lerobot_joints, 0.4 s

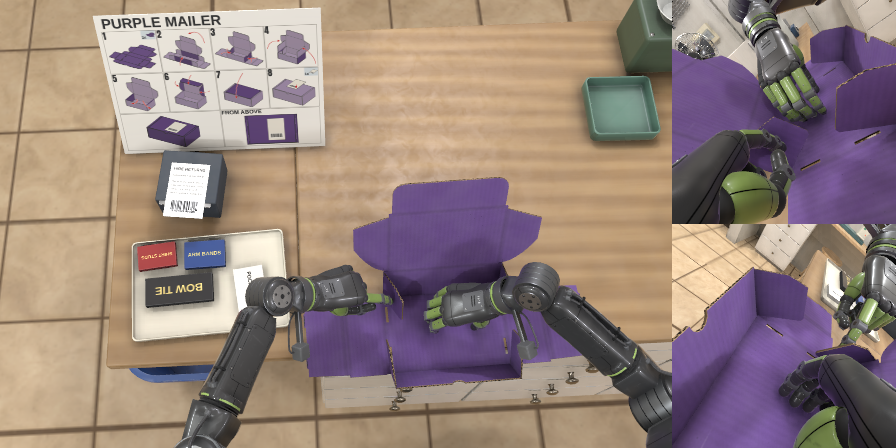R joints 52 18 -51 86 73 -78 -36, 476 10 917, -1 0 -100, 6 100 0, 57, tips 16 12 124, 22 86 125, 5 82 124, -13 85 122, -27 87 109. L joints 63 51 -70 79 121 -58 -68, 524 196 934, 6 -26 -96, -21 94 -26, 0, tips 33 -78 95, 29 -109 122, 6 -40 64, -9 -37 58, -22 -37 54. Torso joints 452. Base. Camera 157 265 2286, 37 -3 -93, -7 -100 0
{"right_j1.pos": 52.4, "right_j2.pos": 17.7, "right_j3.pos": -51.2, "right_j4.pos": 85.9, "right_j5.pos": 72.9, "right_j6.pos": -78.4, "right_j7.pos": -36.0, "right_grip.pos": 60, "right_thumb_x.pos": 15.9, "right_thumb_y.pos": 11.6, "right_thumb_z.pos": 123.9, "right_index_x.pos": 21.6, "right_index_y.pos": 85.9, "right_index_z.pos": 124.9, "right_middle_x.pos": 4.8, "right_middle_y.pos": 82.3, "right_middle_z.pos": 124.3, "right_ring_x.pos": -12.7, "right_ring_y.pos": 84.9, "right_ring_z.pos": 121.8, "right_little_x.pos": -27.1, "right_little_y.pos": 87.3, "right_little_z.pos": 109.2, "left_j1.pos": 63.4, "left_j2.pos": 51.2, "left_j3.pos": -69.8, "left_j4.pos": 79.2, "left_j5.pos": 121.2, "left_j6.pos": -58.0, "left_j7.pos": -67.8, "left_grip.pos": 0, "left_thumb_x.pos": 32.8, "left_thumb_y.pos": -77.8, "left_thumb_z.pos": 94.7, "left_index_x.pos": 28.8, "left_index_y.pos": -108.6, "left_index_z.pos": 121.6, "left_middle_x.pos": 5.5, "left_middle_y.pos": -40.0, "left_middle_z.pos": 63.9, "left_ring_x.pos": -9.5, "left_ring_y.pos": -37.4, "left_ring_z.pos": 58.4, "left_little_x.pos": -22.0, "left_little_y.pos": -37.5, "left_little_z.pos": 54.2, "t1.pos": 452.2, "forward.pos": 0.0, "left.pos": 0.0, "turn_left.pos": 0.0}

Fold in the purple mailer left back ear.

{"right_j1.pos": 51.9, "right_j2.pos": 17.6, "right_j3.pos": -52.0, "right_j4.pos": 85.0, "right_j5.pos": 72.1, "right_j6.pos": -78.3, "right_j7.pos": -36.4, "right_grip.pos": 61, "right_thumb_x.pos": 15.4, "right_thumb_y.pos": 9.7, "right_thumb_z.pos": 125.0, "right_index_x.pos": 21.3, "right_index_y.pos": 83.8, "right_index_z.pos": 125.1, "right_middle_x.pos": 4.4, "right_middle_y.pos": 83.4, "right_middle_z.pos": 125.5, "right_ring_x.pos": -12.7, "right_ring_y.pos": 84.7, "right_ring_z.pos": 121.8, "right_little_x.pos": -27.1, "right_little_y.pos": 87.6, "right_little_z.pos": 109.3, "left_j1.pos": 63.5, "left_j2.pos": 44.4, "left_j3.pos": -70.9, "left_j4.pos": 73.4, "left_j5.pos": 119.5, "left_j6.pos": -56.3, "left_j7.pos": -68.1, "left_grip.pos": 0, "left_thumb_x.pos": 33.0, "left_thumb_y.pos": -77.7, "left_thumb_z.pos": 94.3, "left_index_x.pos": 28.8, "left_index_y.pos": -110.6, "left_index_z.pos": 121.6, "left_middle_x.pos": 5.5, "left_middle_y.pos": -40.0, "left_middle_z.pos": 63.8, "left_ring_x.pos": -9.5, "left_ring_y.pos": -37.4, "left_ring_z.pos": 58.3, "left_little_x.pos": -21.9, "left_little_y.pos": -37.5, "left_little_z.pos": 54.2, "t1.pos": 452.1, "forward.pos": -0.1, "left.pos": 0.0, "turn_left.pos": 0.0}
